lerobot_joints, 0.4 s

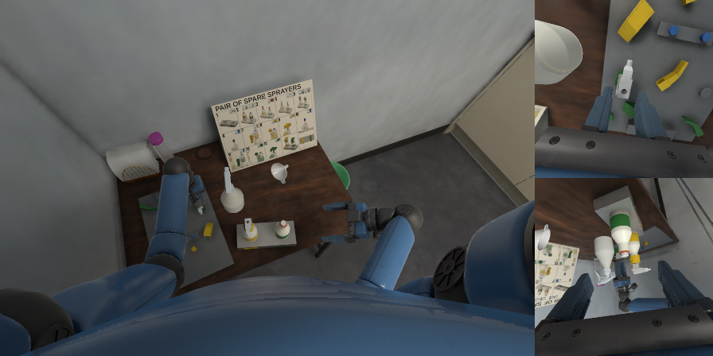R joints 41 -13 101 52 -111 -107, 331 -217 215, 20 80 -56, -97 24 0, 92. L joints 1 12 72 0 -84 18, 501 224 107, 0 0 -100, -32 95 0, 34. Torso joints 843. Base. Camera 94 -6 990, 47 -5 -88, -10 -100 0
{"right_j1.pos": 41.3, "right_j2.pos": -12.6, "right_j3.pos": 101.1, "right_j4.pos": 52.4, "right_j5.pos": -111.2, "right_j6.pos": -107.4, "right_grip.pos": 98, "left_j1.pos": 1.2, "left_j2.pos": 11.7, "left_j3.pos": 72.3, "left_j4.pos": 0.2, "left_j5.pos": -84.2, "left_j6.pos": 17.7, "left_grip.pos": 36, "t1.pos": 843.3, "forward.pos": 0.0, "left.pos": 0.0, "turn_left.pos": 0.0}

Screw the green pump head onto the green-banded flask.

{"right_j1.pos": 41.4, "right_j2.pos": -12.6, "right_j3.pos": 101.1, "right_j4.pos": 52.4, "right_j5.pos": -111.3, "right_j6.pos": -107.4, "right_grip.pos": 98, "left_j1.pos": 1.3, "left_j2.pos": 13.0, "left_j3.pos": 65.4, "left_j4.pos": 0.2, "left_j5.pos": -78.5, "left_j6.pos": 17.6, "left_grip.pos": 36, "t1.pos": 843.3, "forward.pos": -0.1, "left.pos": 0.1, "turn_left.pos": 0.0}
